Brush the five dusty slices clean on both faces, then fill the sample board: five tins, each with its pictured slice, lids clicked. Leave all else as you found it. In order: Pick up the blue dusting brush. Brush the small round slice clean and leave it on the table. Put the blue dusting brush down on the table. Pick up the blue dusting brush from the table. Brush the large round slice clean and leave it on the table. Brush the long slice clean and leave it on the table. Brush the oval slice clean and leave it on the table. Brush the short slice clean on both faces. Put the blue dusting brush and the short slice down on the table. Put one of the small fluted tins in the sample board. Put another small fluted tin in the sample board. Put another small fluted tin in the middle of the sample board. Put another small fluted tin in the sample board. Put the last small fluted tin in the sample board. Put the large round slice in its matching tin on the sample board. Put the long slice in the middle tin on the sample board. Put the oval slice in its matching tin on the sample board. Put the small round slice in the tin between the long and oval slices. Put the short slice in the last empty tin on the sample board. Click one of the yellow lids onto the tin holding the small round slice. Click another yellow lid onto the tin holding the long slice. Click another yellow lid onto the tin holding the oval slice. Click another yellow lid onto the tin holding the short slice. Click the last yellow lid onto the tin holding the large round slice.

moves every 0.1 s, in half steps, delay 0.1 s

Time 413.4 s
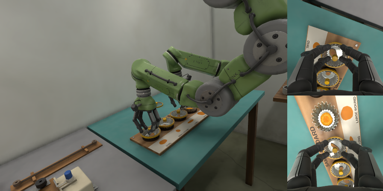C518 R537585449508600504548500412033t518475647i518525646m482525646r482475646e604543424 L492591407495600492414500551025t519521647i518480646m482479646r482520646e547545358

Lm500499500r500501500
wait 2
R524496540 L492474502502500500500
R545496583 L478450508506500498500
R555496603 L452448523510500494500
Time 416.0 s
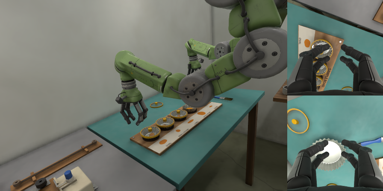C518 R587581546508600504548500412033t518475647i518525646m482525646r482475646e608527471 L480581413500600500414500551028t519522647i518478646m482478646r482522646e537539365

hold
hold
R498498498
hold
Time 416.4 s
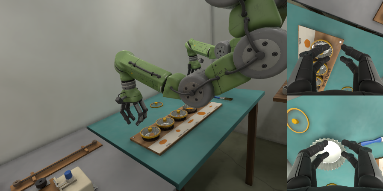C518 R587581546508600504548500412033t518475647i518525646m482525646r482475646e608527471 L480581413500600500414500551028t519522647i518478646m482478646r482522646e537539365

hold
R500498498
hold
hold
B502498500
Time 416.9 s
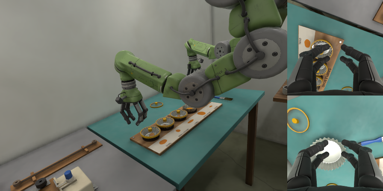C518 R587581546508600504548500412033t518475647i518525646m482525646r482475646e608527471 L480581413500600500414500551028t519522647i518478646m482478646r482522646e537539365

Re502490498 B510490500
B520479500
B530468500
B537461499
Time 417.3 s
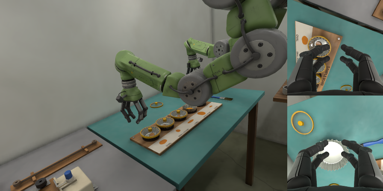C518 R587580552508600505548501412033t518475647i518525646m482525646r482475646e608526477 L480581419500600501414499551028t519522647i518478646m482478646r482522646e537539371

B542457499
B542457499
B538460500
B532466500
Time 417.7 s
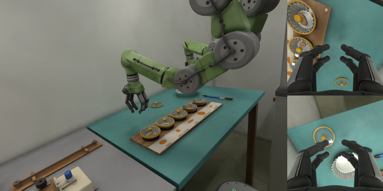C518 R590582579508600504548499412033t518475647i518525646m482525646r482475646e610526500 L483581447500600500414500552028t519522647i518478646m482478646r482522646e539539395

R500490488 B523476500
B513487500
hold
hold
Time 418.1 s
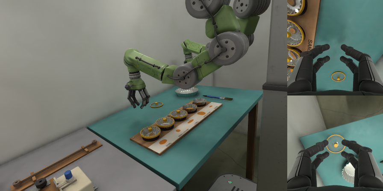C518 R591582591508600504548499412033t518475647i518525646m482525646r482475646e612526515 L484581459500600500414500552028t519522647i518478646m482478646r482522646e541539409

hold
hold
hold
hold
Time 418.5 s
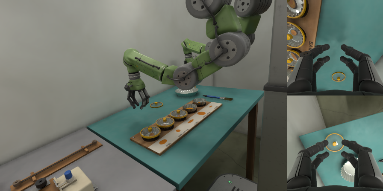C518 R590581589508600504548500412033t518475647i518525646m482525646r482475646e612526515 L484581457500600500414500552028t519522647i518478646m482478646r482522646e541539409

hold
hold
hold
hold
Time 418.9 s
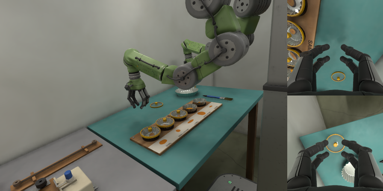C518 R591581590508600504548500412033t518475647i518525646m482525646r482475646e612526515 L484581458500600500414500552028t519522647i518478646m482478646r482522646e541539410

R500530498
R500562498
R502576498
R502566498
